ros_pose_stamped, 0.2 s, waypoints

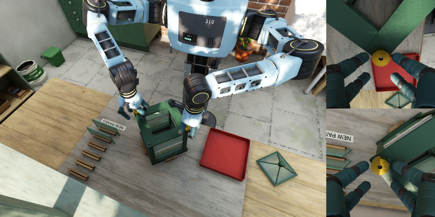R 514 -153 221, 0 0 -100, -16 99 0, 35, tips 19 -25 131, 19 26 131, -19 25 131, -19 -25 131. L 506 79 222, 0 0 -100, -99 14 0, 34, tips 18 25 131, 19 -25 131, -19 -25 131, -19 25 131. Camera 846 125 810, -54 -25 -80, -35 93 -5
right_pose: {position: {x: 0.5138, y: -0.1528, z: 0.2209}, orientation: {x: 0.082, y: -0.997, z: 0.001, w: 0.001}}
right_gripper: {position: 0.0346}
right_thumb: {thumb_x: 0.0186, thumb_y: -0.0251, thumb_z: 0.1311}
right_index: {index_x: 0.0186, index_y: 0.0257, index_z: 0.1308}
right_middle: {middle_x: -0.0186, middle_y: 0.0246, middle_z: 0.1309}
right_ring: {ring_x: -0.0186, ring_y: -0.0247, ring_z: 0.1307}
left_pose: {position: {x: 0.5060, y: 0.0793, z: 0.2218}, orientation: {x: -0.656, y: 0.755, z: 0.001, w: 0.001}}
left_gripper: {position: 0.0339}
left_thumb: {thumb_x: 0.0182, thumb_y: 0.0248, thumb_z: 0.1313}
left_index: {index_x: 0.0186, index_y: -0.0252, index_z: 0.1313}
left_middle: {middle_x: -0.0186, middle_y: -0.0250, middle_z: 0.1313}
left_ring: {ring_x: -0.0186, ring_y: 0.0248, ring_z: 0.1310}

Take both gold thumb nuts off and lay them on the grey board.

right_pose: {position: {x: 0.5137, y: -0.1630, z: 0.2212}, orientation: {x: -0.166, y: -0.986, z: 0.000, w: 0.002}}
right_gripper: {position: 0.0342}
right_thumb: {thumb_x: 0.0186, thumb_y: -0.0249, thumb_z: 0.1311}
right_index: {index_x: 0.0186, index_y: 0.0254, index_z: 0.1307}
right_middle: {middle_x: -0.0186, middle_y: 0.0241, middle_z: 0.1309}
right_ring: {ring_x: -0.0186, ring_y: -0.0242, ring_z: 0.1307}
left_pose: {position: {x: 0.5140, y: 0.0760, z: 0.2223}, orientation: {x: -0.450, y: 0.893, z: 0.001, w: 0.001}}
left_gripper: {position: 0.0336}
left_thumb: {thumb_x: 0.0182, thumb_y: 0.0247, thumb_z: 0.1313}
left_index: {index_x: 0.0186, index_y: -0.0248, index_z: 0.1312}
left_middle: {middle_x: -0.0186, middle_y: -0.0253, middle_z: 0.1314}
left_ring: {ring_x: -0.0186, ring_y: 0.0246, ring_z: 0.1311}
